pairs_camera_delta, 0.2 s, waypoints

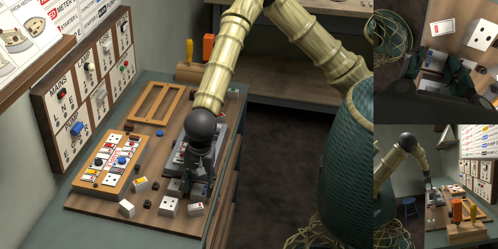R 37 184 1221, 1 79 61, -96 -16 21, 56. Camera 965, -1 -79 -62

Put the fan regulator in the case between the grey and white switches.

position x=+1 y=+3 z=+3
